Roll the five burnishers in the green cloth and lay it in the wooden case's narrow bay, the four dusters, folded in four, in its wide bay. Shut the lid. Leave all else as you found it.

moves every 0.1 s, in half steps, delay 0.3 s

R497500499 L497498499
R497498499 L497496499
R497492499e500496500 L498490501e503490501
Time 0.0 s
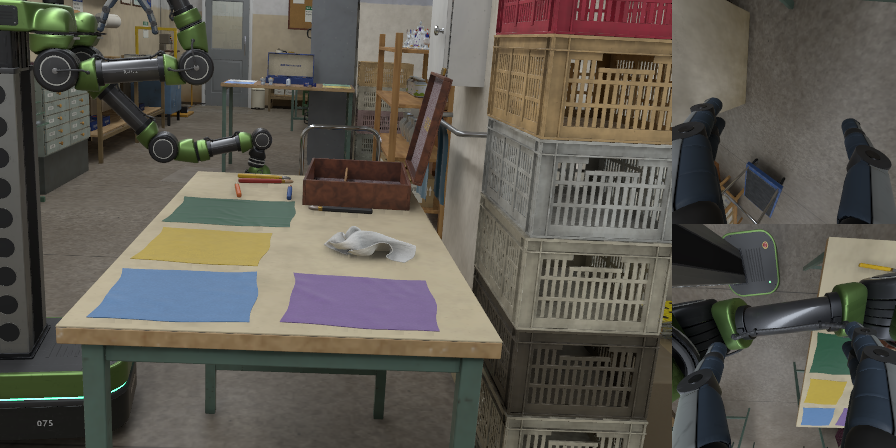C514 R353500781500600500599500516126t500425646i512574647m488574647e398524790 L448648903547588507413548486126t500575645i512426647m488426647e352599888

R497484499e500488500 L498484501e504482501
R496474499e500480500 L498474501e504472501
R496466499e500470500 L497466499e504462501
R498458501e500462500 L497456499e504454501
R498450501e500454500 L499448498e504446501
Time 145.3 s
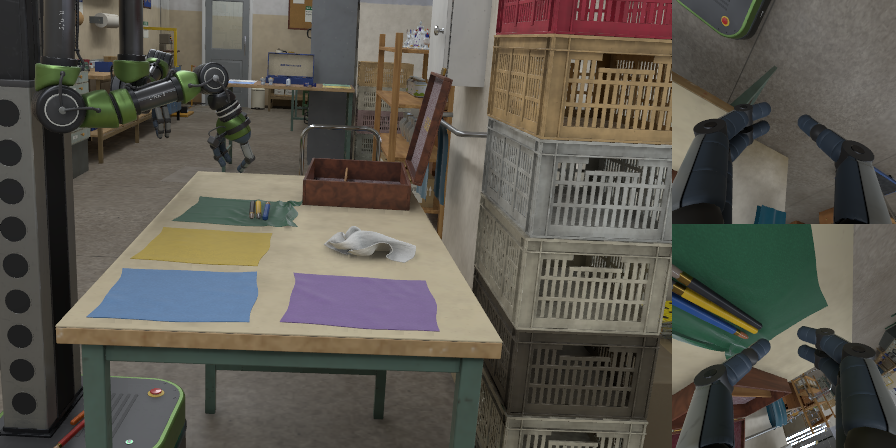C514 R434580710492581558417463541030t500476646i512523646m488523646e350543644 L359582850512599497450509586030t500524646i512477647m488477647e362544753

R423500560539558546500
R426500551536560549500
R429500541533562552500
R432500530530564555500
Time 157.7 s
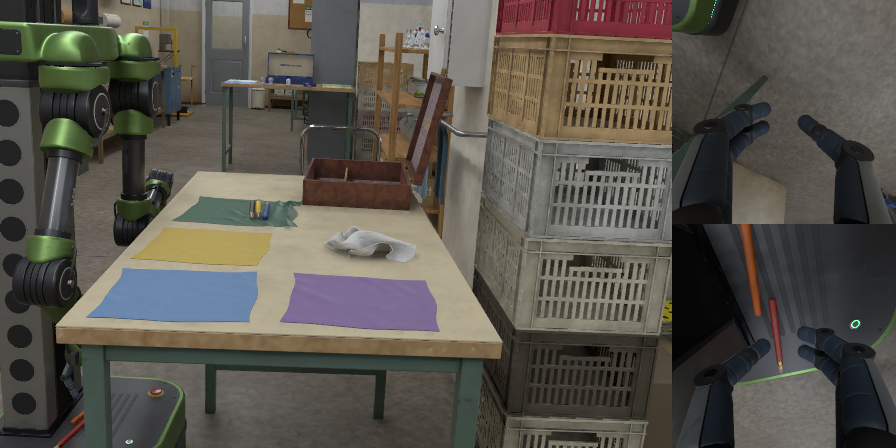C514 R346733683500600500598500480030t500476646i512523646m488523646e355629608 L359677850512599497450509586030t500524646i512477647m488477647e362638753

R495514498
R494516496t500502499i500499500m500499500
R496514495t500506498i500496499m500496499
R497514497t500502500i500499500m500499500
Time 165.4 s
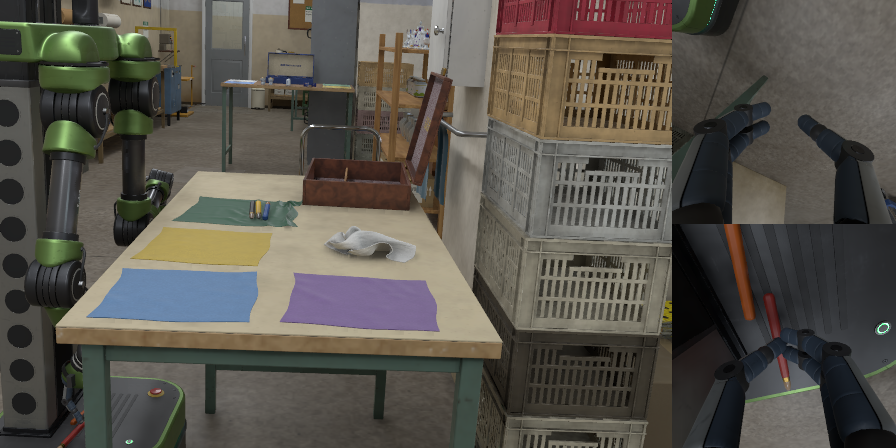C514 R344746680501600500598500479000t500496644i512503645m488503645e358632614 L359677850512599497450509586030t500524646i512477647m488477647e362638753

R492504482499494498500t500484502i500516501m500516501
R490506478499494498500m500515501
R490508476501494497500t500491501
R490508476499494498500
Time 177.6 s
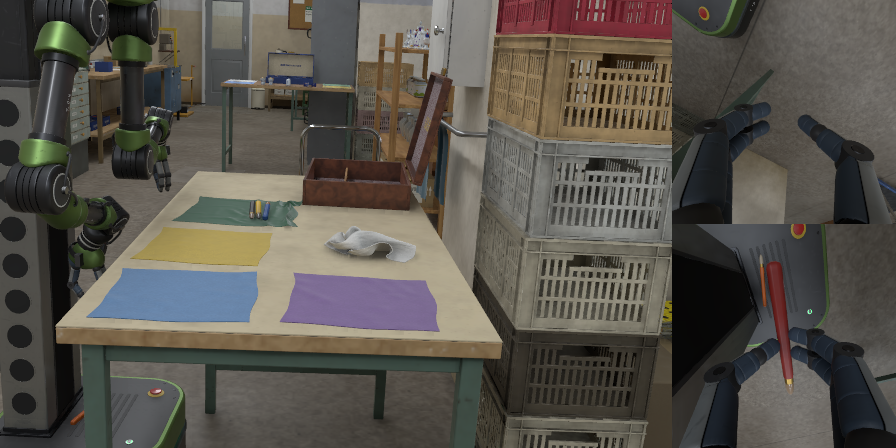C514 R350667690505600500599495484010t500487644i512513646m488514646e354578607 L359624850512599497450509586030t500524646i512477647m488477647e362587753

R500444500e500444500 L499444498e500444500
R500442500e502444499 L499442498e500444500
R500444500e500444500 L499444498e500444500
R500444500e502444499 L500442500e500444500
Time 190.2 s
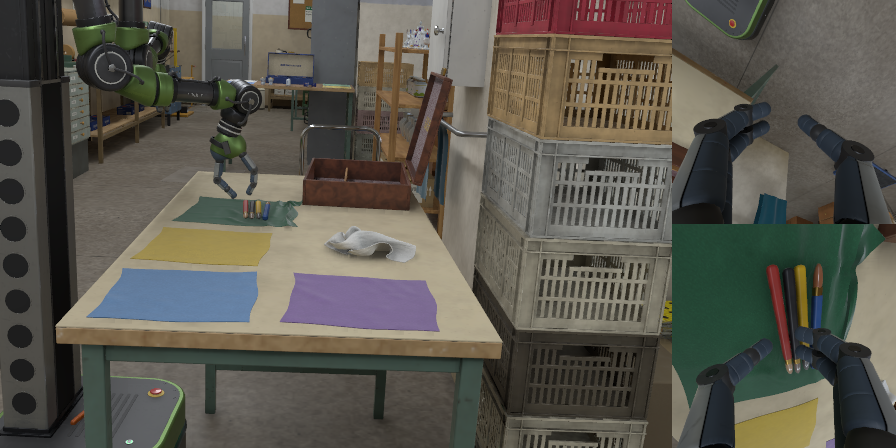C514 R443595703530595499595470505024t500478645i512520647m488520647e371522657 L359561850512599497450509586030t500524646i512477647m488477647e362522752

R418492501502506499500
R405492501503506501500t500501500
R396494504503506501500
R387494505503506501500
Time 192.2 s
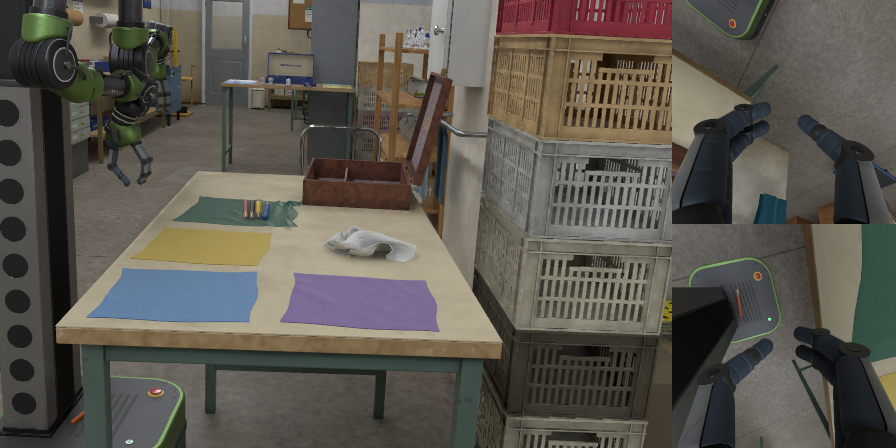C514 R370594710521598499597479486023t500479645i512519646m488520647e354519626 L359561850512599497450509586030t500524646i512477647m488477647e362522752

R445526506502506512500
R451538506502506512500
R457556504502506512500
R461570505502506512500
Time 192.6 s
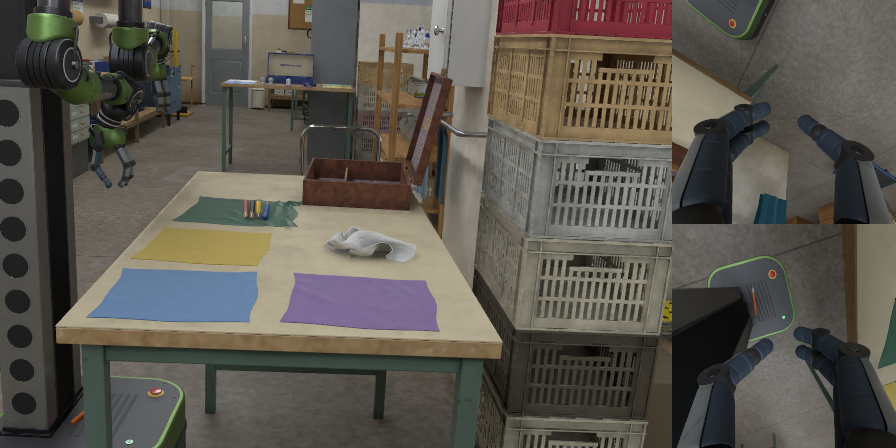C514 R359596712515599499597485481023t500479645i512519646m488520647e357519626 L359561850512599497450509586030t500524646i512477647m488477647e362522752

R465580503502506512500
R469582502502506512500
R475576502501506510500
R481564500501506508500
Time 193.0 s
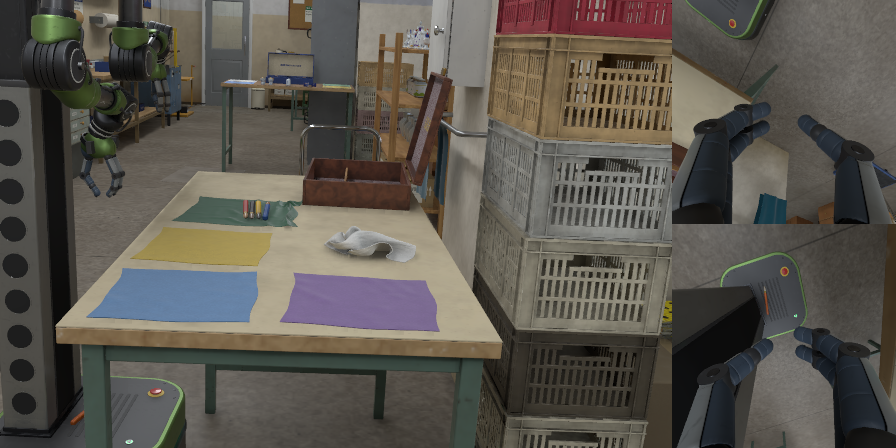C514 R352606713509600499597491478023t500479645i512519646m488520647e358520629 L359561850512599497450509586030t500524646i512477647m488477647e362522752

R487542500
hold
R497508499501500502500
hold
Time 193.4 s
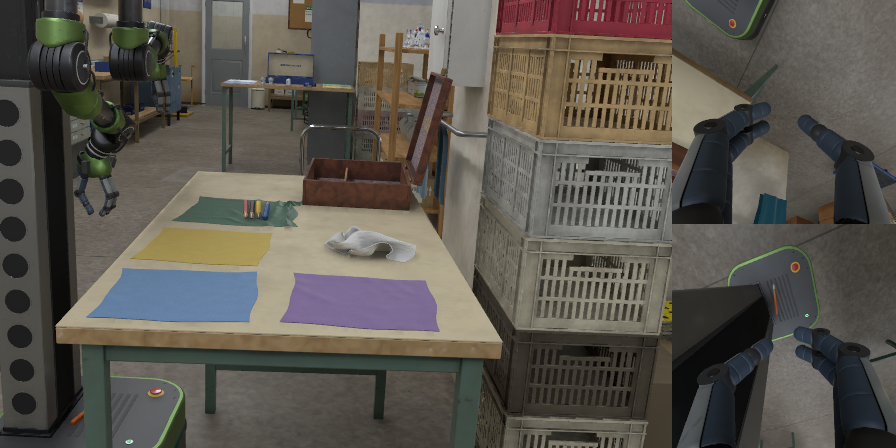C514 R348617713503600499597497475023t500479645i512519646m488520647e359521633 L359561850512599497450509586030t500524646i512477647m488477647e362522752

hold
hold
hold
R499504498 L499504498
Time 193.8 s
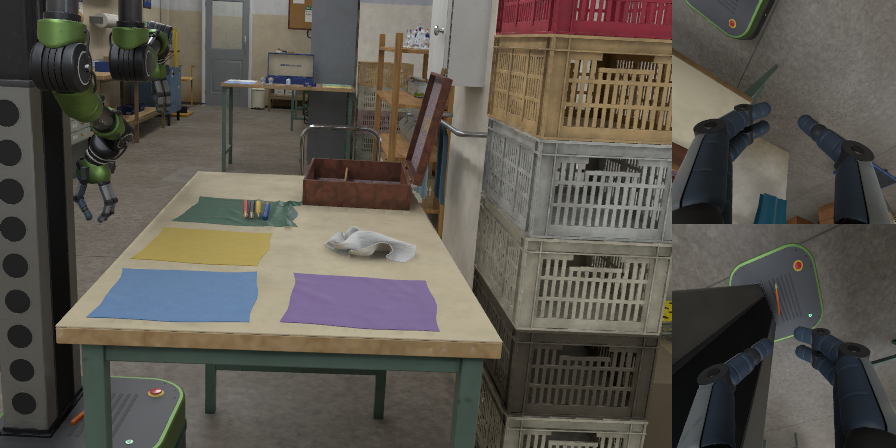C514 R348619713502600500597498474023t500479645i512519646m488520647e359521634 L359561850512599497450509586030t500524646i512477647m488477647e362522752

R499512498e499512498 L499512498e500514500
R499522498e499524498 L499522498e500524500
R500530500e499534498 L499530498e500534500
R500538500e499540498 L499536498e500540500
R500546500e500546500 L499544498e500548500
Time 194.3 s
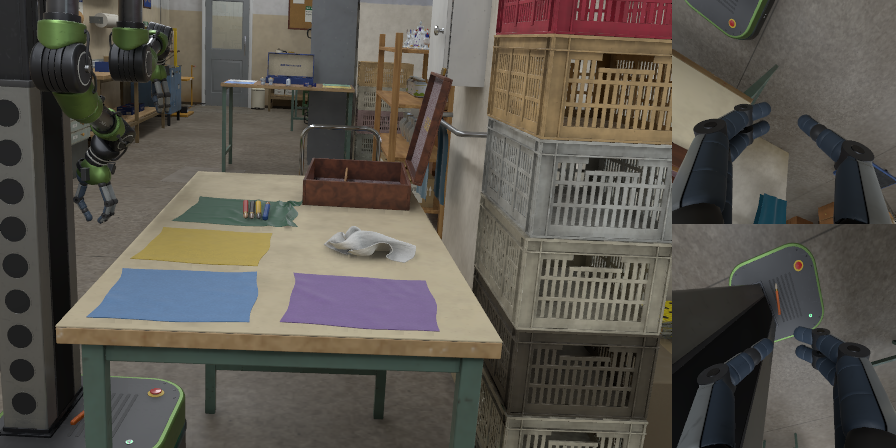C514 R348621713502600500597498475023t500479645i512519646m488520647e359523634 L359563850512599497450509586030t500524646i512477647m488477647e362524752

R499554498e500552500 L499554498e500552500
R499562498e501556502 L500562500e500554500
R499566498e499556504 L500566500e499556498
R500566500e499556504 L499564498e499556498
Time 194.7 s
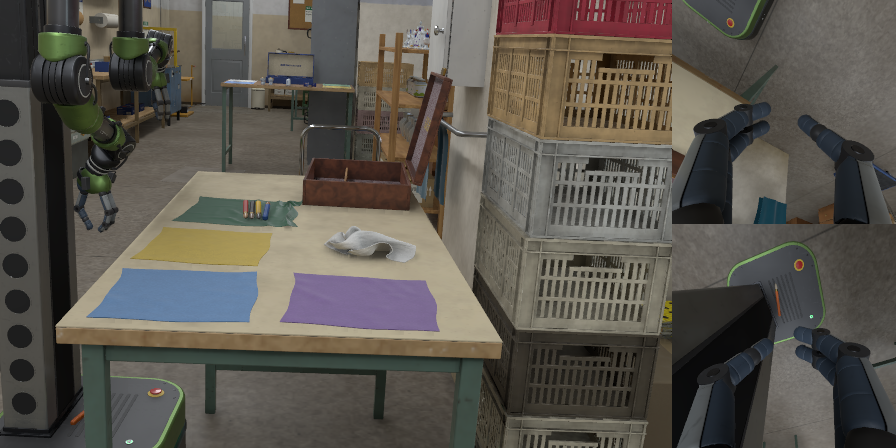C514 R348628713502600500597498475023t500479645i512519646m488520647e359530634 L359570850512599497450509586030t500524646i512477647m488477647e362531752

R500560500e501556502 L499558498e499556498
R500556500e500556500 L499554498e500556500
R499554498e499556498 L497554499e500556500
R499554498e499556498 L497554499e500556500
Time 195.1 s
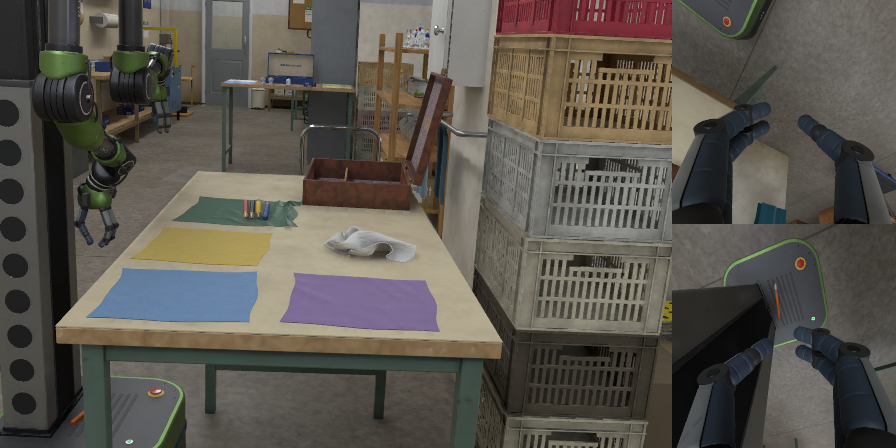C514 R348639713502600500597498475023t500479645i512519646m488520647e359539635 L359580850512599497450509586030t500524646i512477647m488477647e362540752

R499556498e499556498 L499556498e500556500
R499558498e500556500 L499556498e500556500
R499556498e500556500 L499554498e500556500
R500552500e499556498 L499552498e500556500
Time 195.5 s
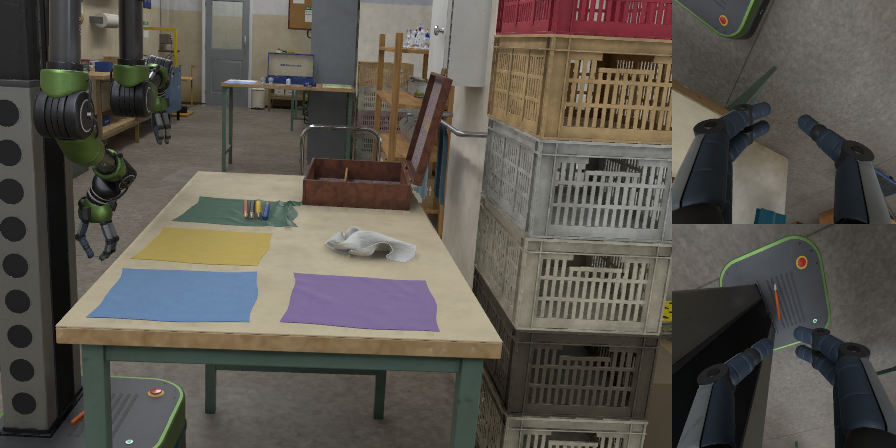C514 R348647713502600500597498475023t500479645i512519646m488520647e359548635 L359589850512599497450509586030t500524646i512477647m488477647e362549752

R500554500e500556500 L500554500e500556500
R499554498e500556500 L500554500e500556500
R499554498e500556500 L500554500e500556500
R499554498e499556498 L499554498e500556500
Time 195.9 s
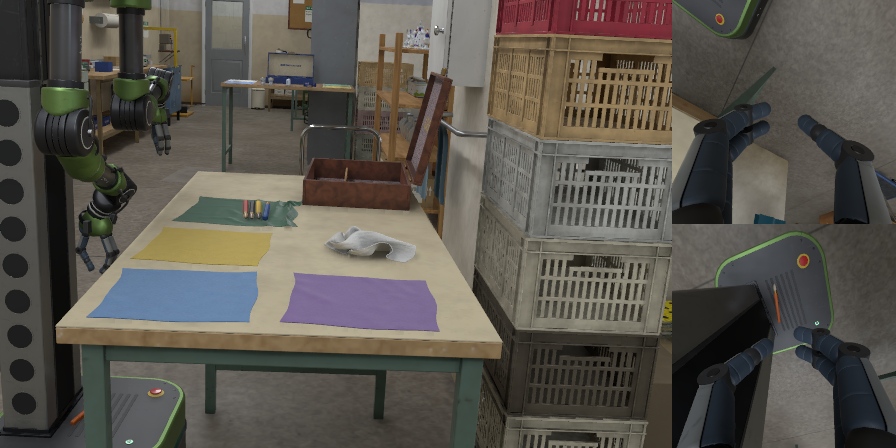C514 R348656713502600500597498475023t500479645i512519646m488520647e359557634 L359598850512599497450509586030t500524646i512477647m488477647e362558752

R500558500e500556500 L499556498e500556500
R500556500e500556500 L499556498e500556500
R498556501e500556500 L499554498e500556500
R499554498e499556498 L499554498e500556500
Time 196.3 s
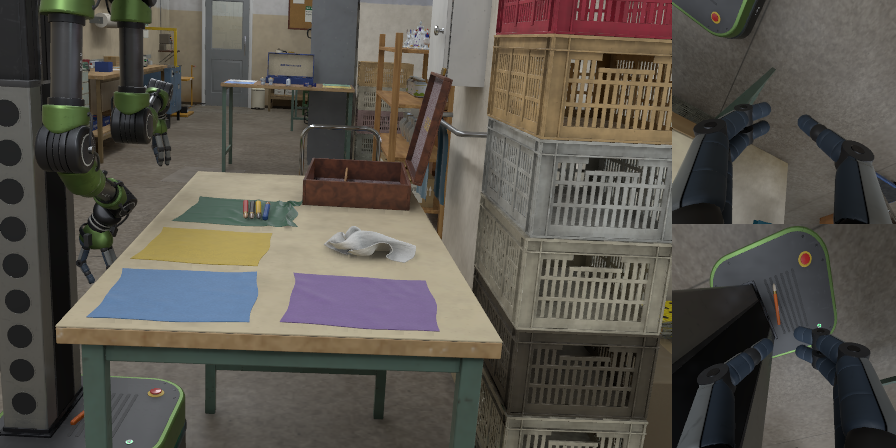C514 R348665713502600500597498475023t500479645i512519646m488520647e359566634 L359607850512599497450509586030t500524646i512477647m488477647e362567752

R499556498e500556500 L499556498e500556500
R499556498e500556500 L499556498e500556500
R500554500e500556500 L500554500e500556500
R500556500e500556500 L500556500e500556500
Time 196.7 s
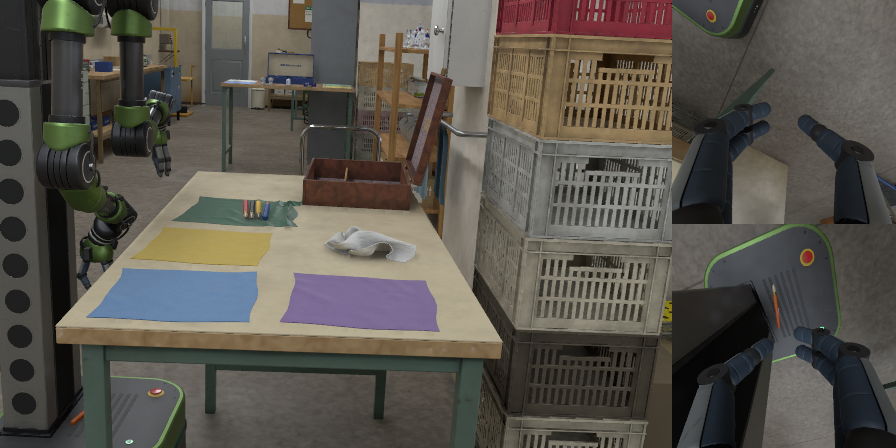C514 R348674713502600500597498475023t500479645i512519646m488520647e359575634 L359616850512599497450509586030t500524646i512477647m488477647e362576752

R500554500e500556500 L500554500e500556500
R500558500e500556500 L499556498e500556500
R500558500e500556500 L499556498e500556500
R499556498e499556498 L499554498e500556500
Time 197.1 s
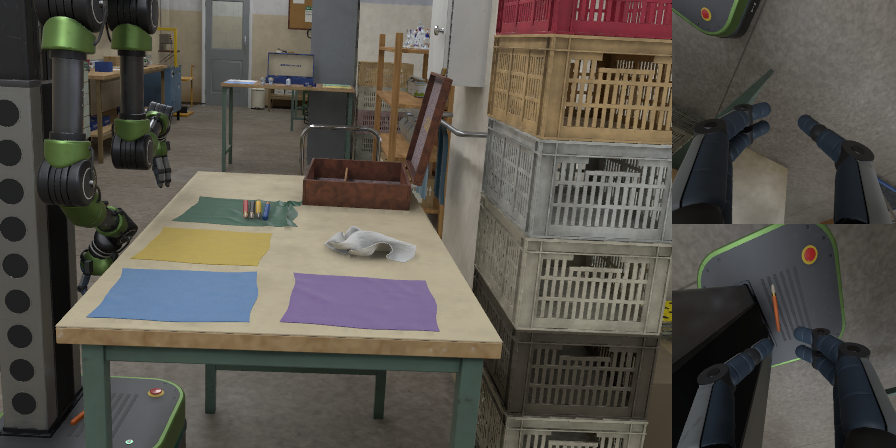C514 R348684713502600500597498475023t500479645i512519646m488520647e359584634 L359625850512599497450509586030t500524646i512477647m488477647e362585752

R499554498e499556498 L497552499e500556500
R499552498e499556498 L498552501e500556500
R500556500e500556500 L500554500e500556500
R500558500e500556500 L500556500e500556500
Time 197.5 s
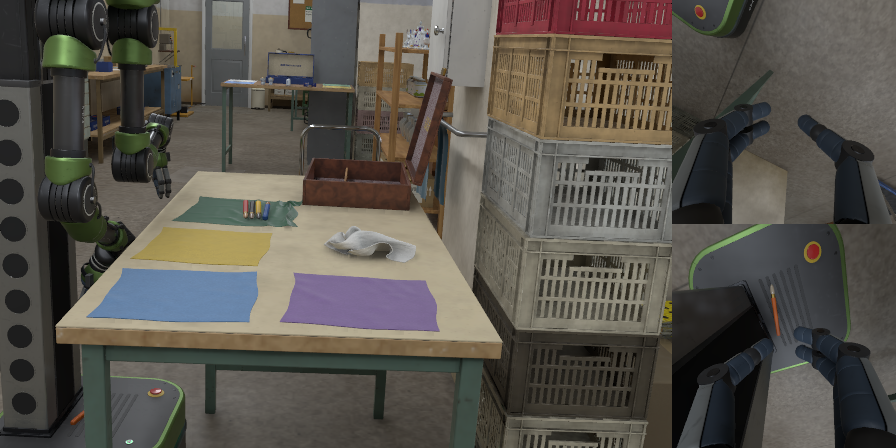C514 R348693713502600500597498475023t500479645i512519646m488520647e359593634 L359634850512599497450509586030t500524646i512477647m488477647e362594752

R500558500e500556500 L499556498e500556500
R500554500e500556500 L499554498e500556500
R500554500e499556498 L499554498e500556500
R499554498e499556498 L499554498e500556500
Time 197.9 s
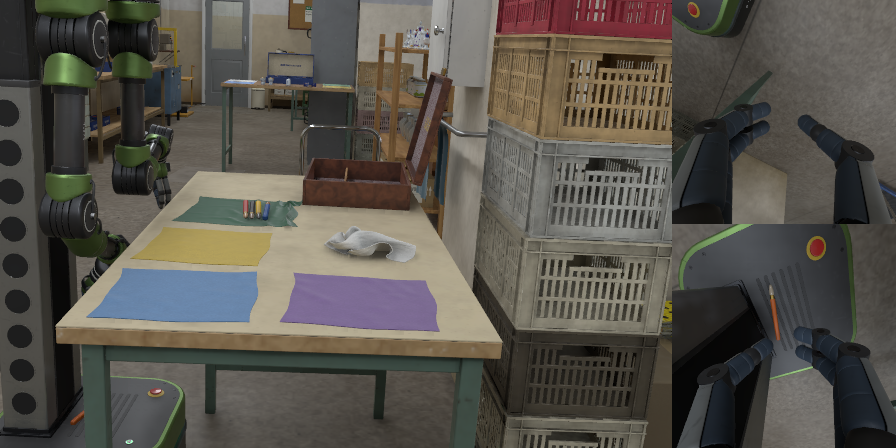C514 R348702713502600500597498475023t500479645i512519646m488520647e359602635 L359643850512599497450509586030t500524646i512477647m488477647e362603752

R499556498e499556498 L500556500e500556500
R497552499e499556498 L500552500e500556500
R498548501e501556496 L500548500e501556502
R500540500e500552494 L499538498e501552502
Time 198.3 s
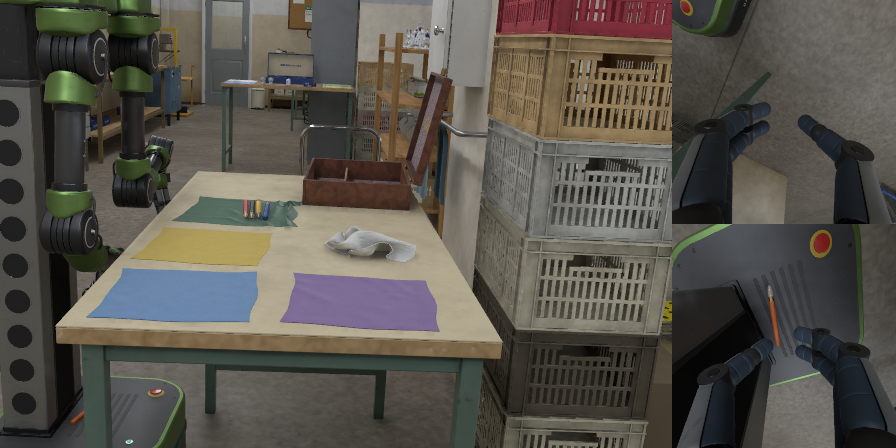C514 R348711713502600500597498475023t500479645i512519646m488520647e359611634 L359652850512599497450509586030t500524646i512477647m488477647e362612752

R500532500e501540496 L499530498e501542502
R500522500e499528498 L500522500e501528502
R500514500
hold
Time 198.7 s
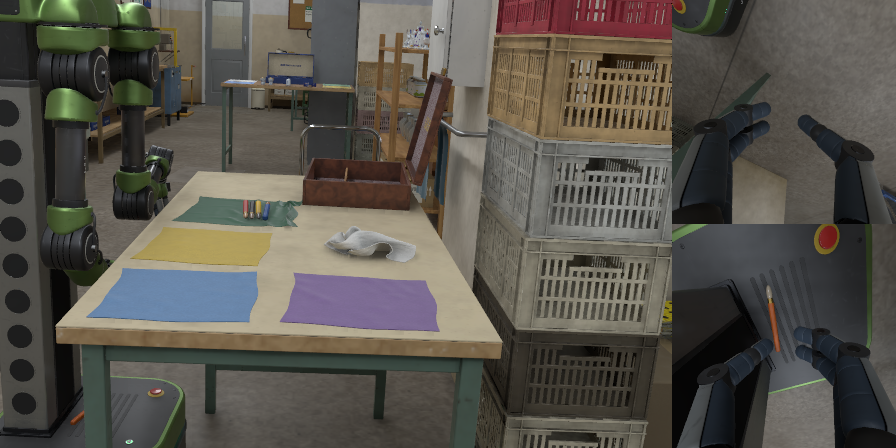C514 R348717713502600500597498474023t500479645i512519646m488520647e359619634 L359659850512599497450509586030t500524646i512477647m488477647e362620752

hold
hold
hold
R500502500 L499502498
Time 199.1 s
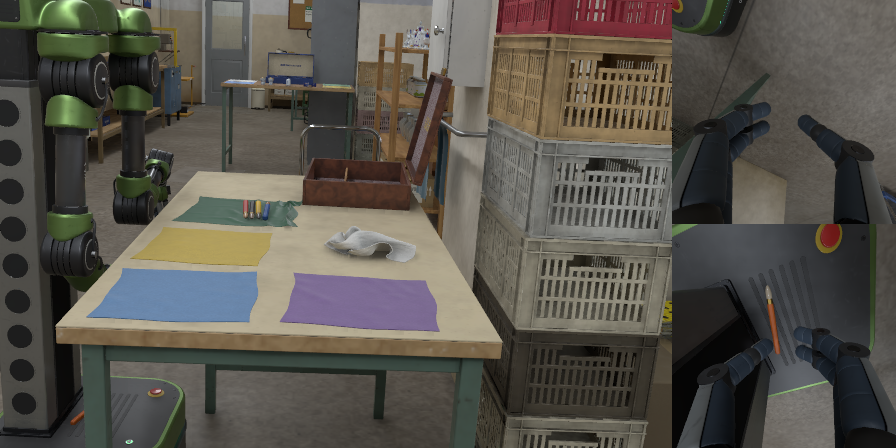C514 R348719713502600500597498475023t500479645i512519646m488520647e359621634 L359661850512599497450509586030t500524646i512477647m488477647e362622753

R499512498e500512500 L499512498e500512500
R499528498e499530498 L499528498e500530500
R499548498e500546500 L499548498e500546500
R500562500e501554504 L499562498e499554498
R500566500e500556506 L500566500e499556498
R500562500e501556504 L498562501e499556498
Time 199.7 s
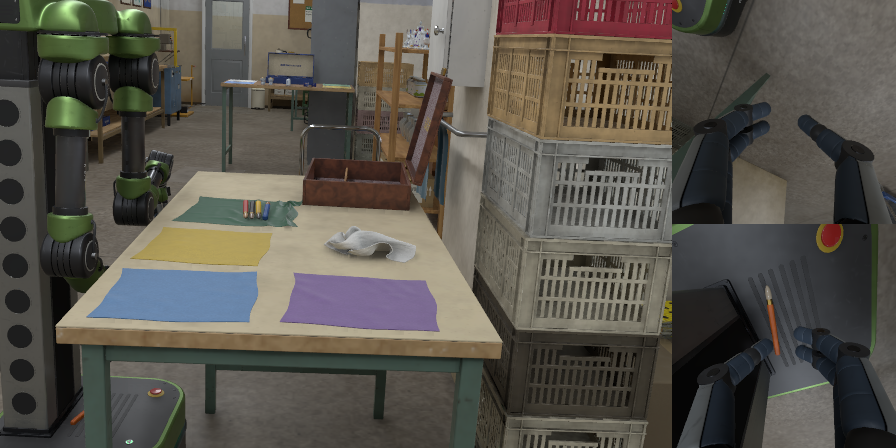C514 R348722713502600500597498475023t500479645i512519646m488520647e359625634 L359664850512599497450509586030t500524646i512477647m488477647e362626752

R500558500e500556500 L500556500e500556500
R500554500e499556498 L499552498e500556500
R500546500e500556494 L499544498e501556502
R500530500e500542494 L499530498e501542502
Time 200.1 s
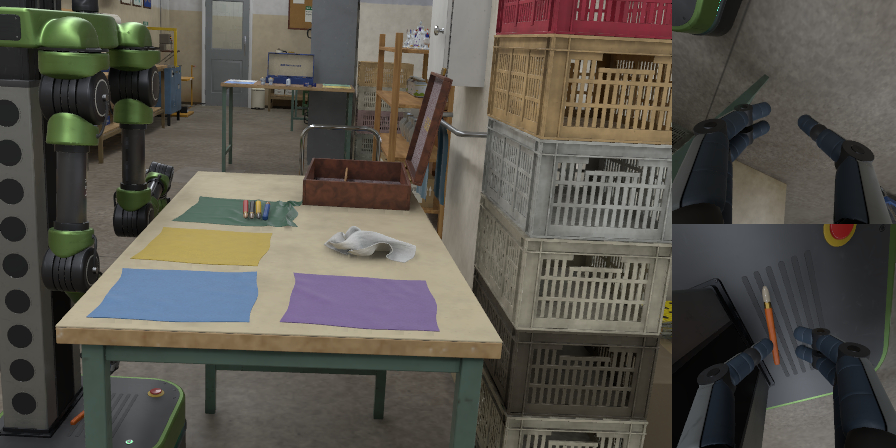C514 R348732713502600500597498475023t500479645i512519646m488520647e359634634 L359674850512599497450509586030t500524646i512477647m488477647e362635752

hold
hold
hold
hold
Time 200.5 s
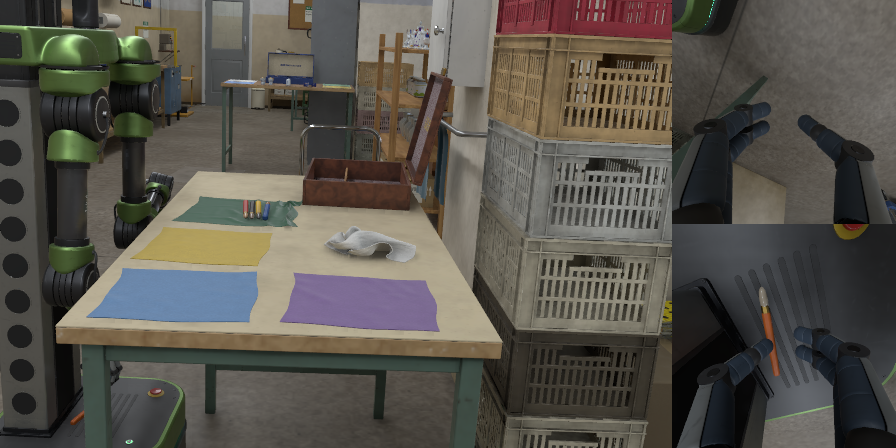C514 R348739713502600500597498474023t500479645i512519646m488520647e359641634 L359681850512599497450509586030t500524646i512477647m488477647e362642752

R494508496
R489514493
R484522491
R480526490
R478530491
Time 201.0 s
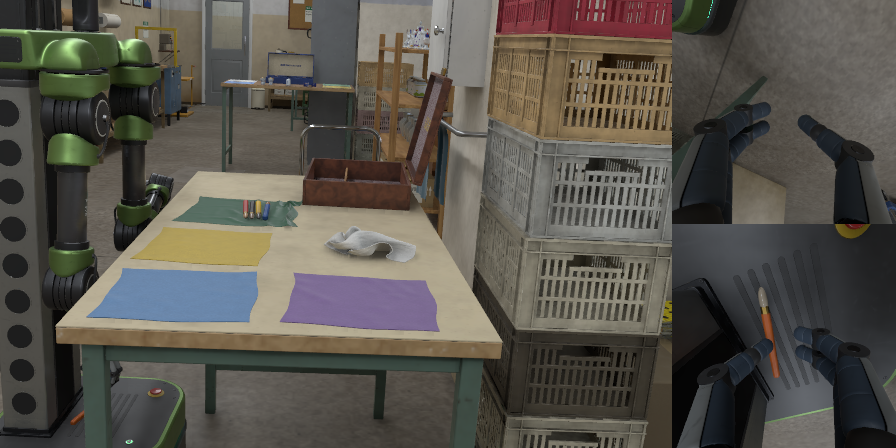C514 R347740713502600500597498475023t500479645i512519646m488520647e359641634 L359681850512599497450509586030t500524646i512477647m488477647e362642752

R478532491
R482532491
R487530492
R490526495
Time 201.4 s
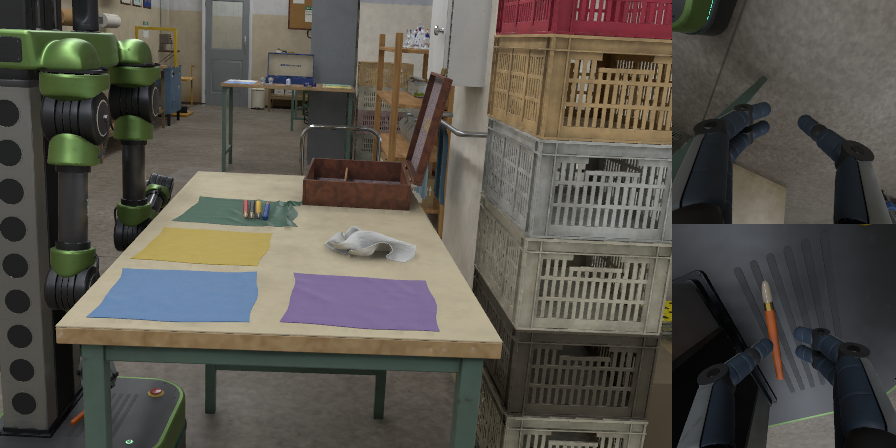C514 R344744712502600500597498475023t500479645i512519646m488520647e360641635 L359681850512599497450509586030t500524646i512477647m488477647e362642752

R493524498
R496522499
R496520499
R497520499
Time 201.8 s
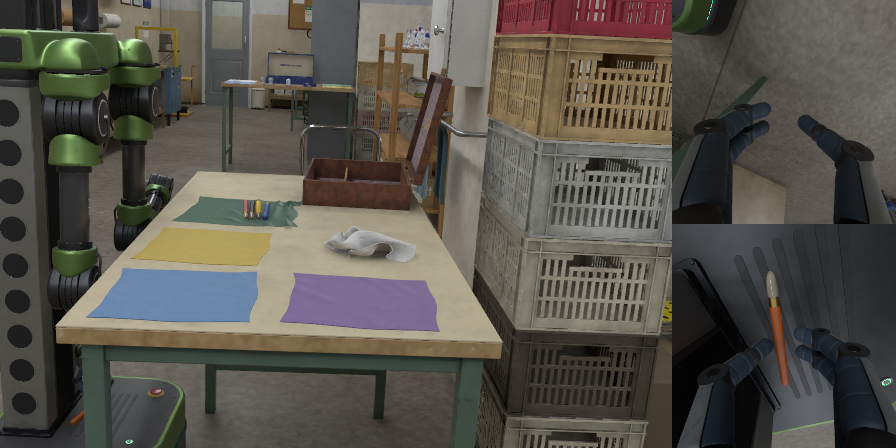C514 R342749711502600500597498475023t500479645i512519646m488520647e360642637 L359681850512599497450509586030t500524646i512477647m488477647e362642752

R497518499
hold
R498508501
hold
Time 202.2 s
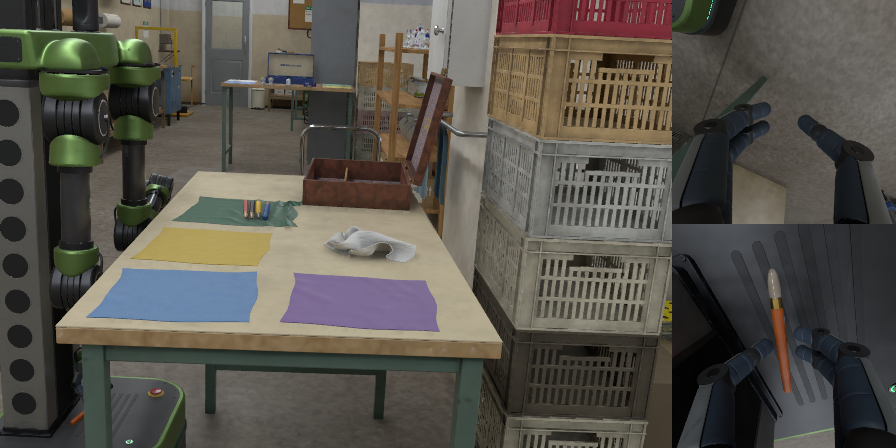C514 R342752711502600500597498475023t500479645i512519646m488520647e360642639 L359681850512599497450509586030t500524646i512477647m488477647e362642752

hold
hold
hold
hold
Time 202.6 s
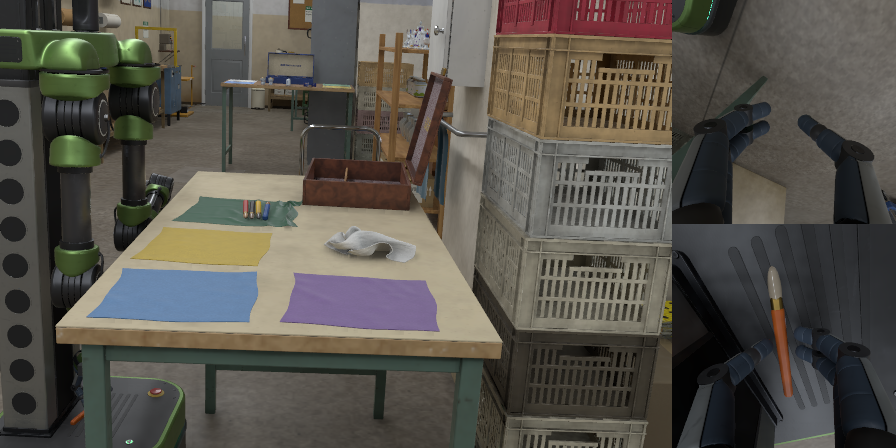C514 R341753711502600500597498475023t500479645i512519646m488520647e360642640 L359681850512599497450509586030t500524646i512477647m488477647e362642752

hold
R502502499
hold
hold
R500500500
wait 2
Rt500502500i500499500m500498500
Rt500505498i500496499m500496499
Rt500501500i500499500m500499500
Rt500504499i500496499m500496499
Rt500499500i500501500m500499500
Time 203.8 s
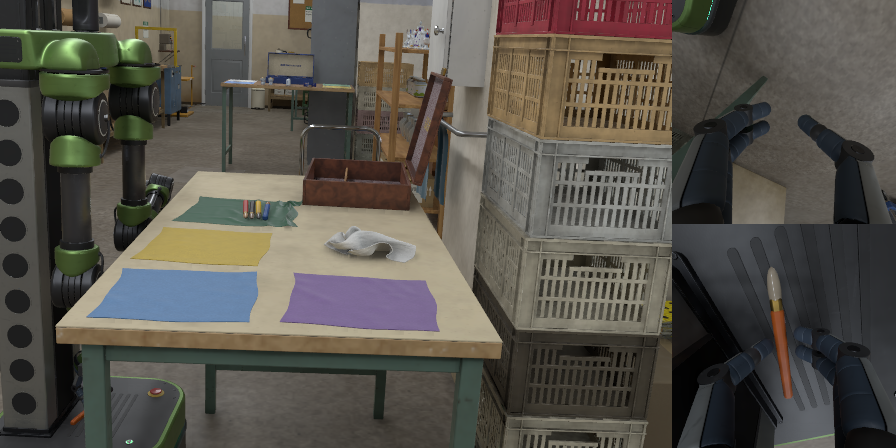C514 R342753711502600500597498475020t500481645i512518646m488519647e360642640 L359681850512599497450509586030t500524646i512477647m488477647e362642752

R500500500502498499500t500503499i500498499m500497499
Rt500506498i500495499m500495499
Rt500508497i500494498m500494498
R500500500500500500500t500498501i500502501m500501501
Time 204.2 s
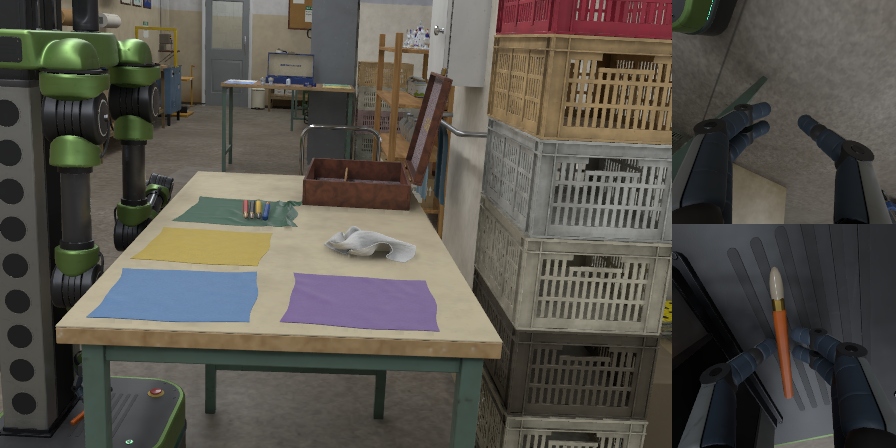C514 R342753711502600500597498475017t500483644i512517646m488516646e360642640 L359681850512599497450509586030t500524646i512477647m488477647e362642752

Rt500500501i500500501m500499500
Rt500503499i500497499m500497499
Rt500507497i500494498m500494498
Rt500507497i500494498m500494498
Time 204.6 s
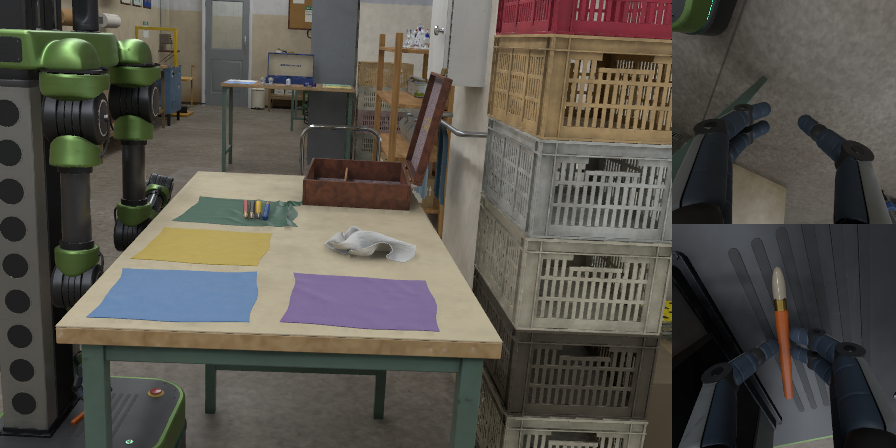C514 R342753711502600500597498475013t500484644i512515646m488515646e360642640 L359681850512599497450509586030t500524646i512477647m488477647e362642752

Rt500506498
hold
hold
hold
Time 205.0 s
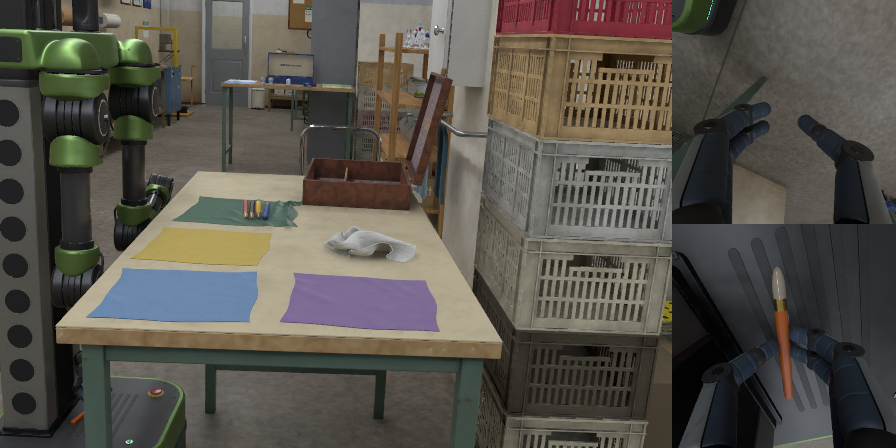C514 R342754711502600500597498475010t500486643i512514645m488513645e360642640 L359681850512599497450509586030t500524646i512477647m488477647e362642752

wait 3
R499498498
R502494499
R504492499
R504490499
R504488499
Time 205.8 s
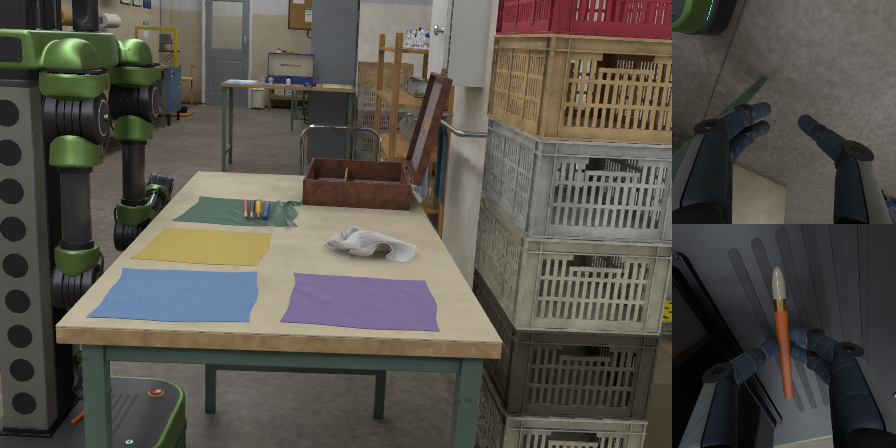C514 R342753711502600500597498475010t500486644i512513645m488513645e360642640 L359681850512599497450509586030t500524646i512477647m488477647e362642752

R504488499
R504488499
R504488499
R504490501
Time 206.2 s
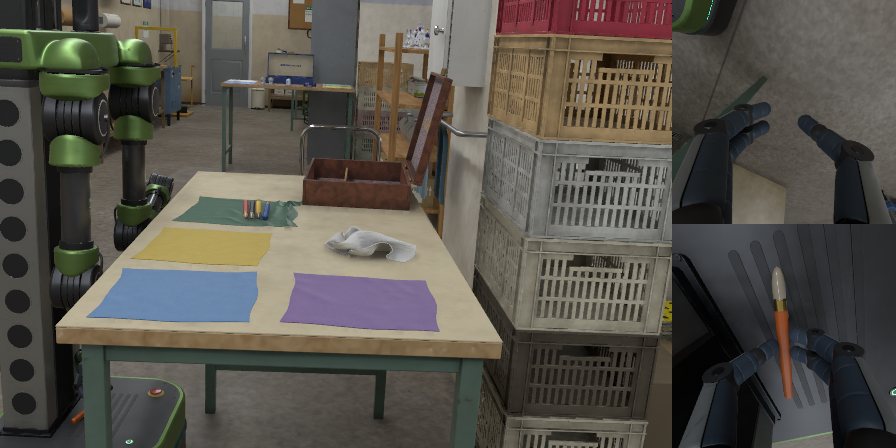C514 R342752711502600500597498475010t500486644i512513645m488513645e360642639 L359681850512599497450509586030t500524646i512477647m488477647e362642752

hold
hold
hold
hold
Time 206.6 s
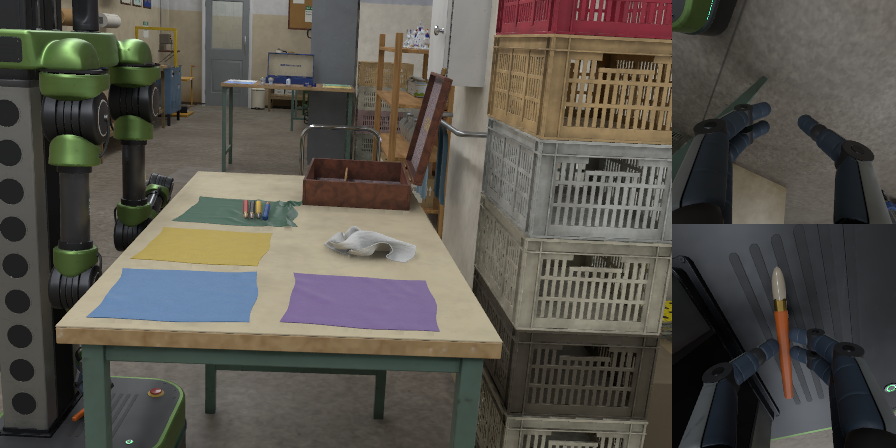C514 R343750711502600500597498475010t500486644i512513645m488513645e360642637 L359681850512599497450509586030t500524646i512477647m488477647e362642752

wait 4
R502488499
R506478498
R509466497499498498500
R512458498
R514448497499496498500
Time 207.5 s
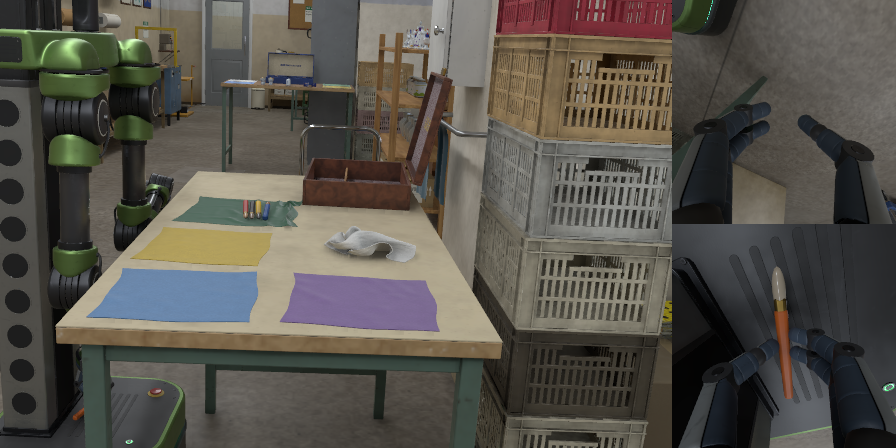C514 R343749711502600500597498475010t500486644i512513645m488513645e360642636 L359681850512599497450509586030t500524646i512477647m488477647e362642752

R516442497
R516438497499496498500
R516438497
R516438497499496498500
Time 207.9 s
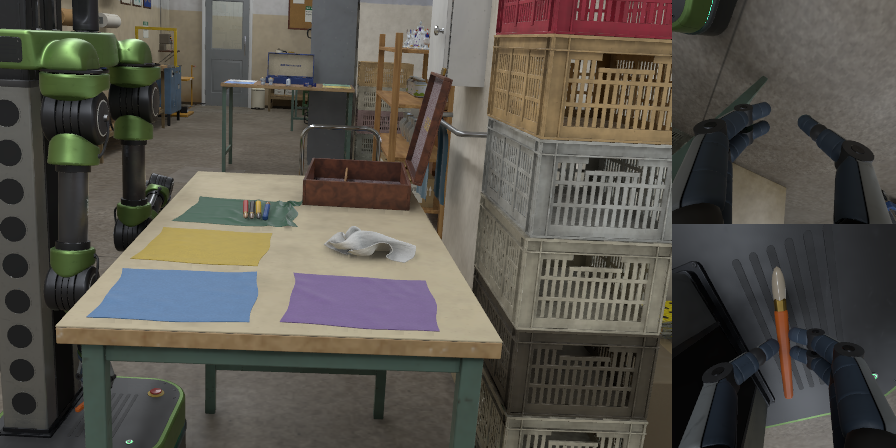C514 R345741710503600500597497477010t500486644i512513645m488513645e359641632 L359681850512599497450509586030t500524646i512477647m488477647e362642752

R516438497
R514442497499496496500
R512448498
R512456498
